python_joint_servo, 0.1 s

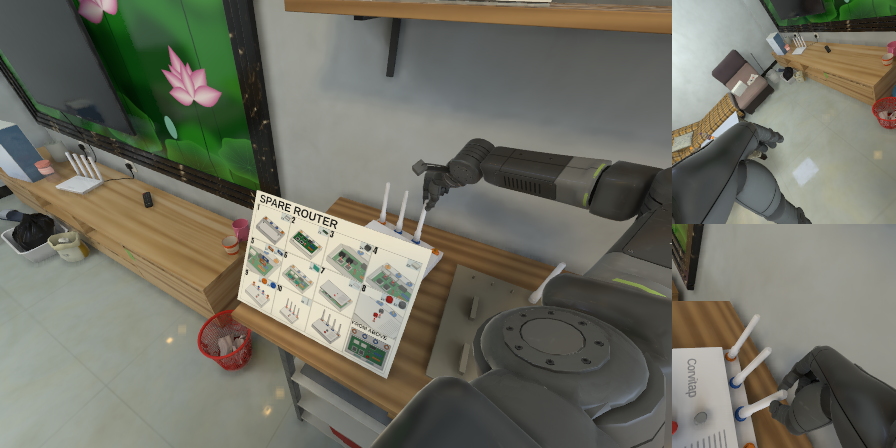R joints 61 100 -74 95 66 -45 47, 375 -649 180, 3 -1 -100, 80 -60 3, 4, tips 17 33 124, 16 60 125, 6 45 70, -10 42 62, -22 40 57. L joints 55 111 -19 125 101 -81 36, 295 417 426, 0 0 -100, -98 -17 0, 96, tips 15 12 123, 21 -106 124, 4 -106 125, -13 -107 122, -28 -104 102. Torso joints 319. Base. Head -39 40. Camera 65 -55 639, 58 -48 -66, -63 -77 1
right.servo_j([1.068, 1.743, -1.290, 1.652, 1.156, -0.786, 0.816])
right.gripper.move(0.004)
right.move_thumb(0.017, 0.033, 0.124)
right.move_index(0.016, 0.060, 0.125)
right.move_middle(0.006, 0.045, 0.070)
right.move_ring(-0.010, 0.042, 0.062)
right.move_little(-0.022, 0.040, 0.057)
left.servo_j([0.960, 1.939, -0.326, 2.180, 1.765, -1.412, 0.623])
left.gripper.move(0.096)
left.move_thumb(0.015, 0.012, 0.123)
left.move_index(0.021, -0.106, 0.124)
left.move_middle(0.004, -0.106, 0.125)
left.move_ring(-0.013, -0.107, 0.122)
left.move_little(-0.028, -0.104, 0.102)
torso.move(0.319)
base.move(0.000, 0.000, 0.000)
head.move(-0.686, 0.700)

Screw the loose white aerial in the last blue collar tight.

right.gripper.move(0.007)
right.move_thumb(0.013, 0.031, 0.124)
right.move_index(0.019, 0.062, 0.125)
right.move_little(-0.021, 0.040, 0.056)
